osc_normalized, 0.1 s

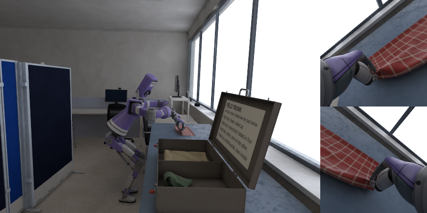R 538 -224 52, 1 0 -100, 100 1 1, 0, tips 16 42 122, 21 55 124, 4 58 124, -12 54 122. L 533 122 51, 0 0 -100, -100 0 0, 0, tips 17 -42 122, 21 -57 124, 4 -57 125, -12 -55 122. Base. Camera 307 -2293 543, 1 99 -12, 100 -1 3

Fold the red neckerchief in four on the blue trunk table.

[0.009, 0.001, 0.025, 0.000, 0.000, 0.000, 1.00, 0.000, 0.007, 0.002, 0.000, 0.000, 0.000, 0.000, 0.000, 0.000, 0.000, 0.000, 0.000, 0.008, 0.000, 0.027, 0.000, 0.000, 0.000, 0.99, 0.000, 0.000, 0.000, 0.000, 0.000, 0.000, 0.000, 0.000, 0.000, 0.000, 0.000, 0.000, 0.000, 0.000, 0.000]
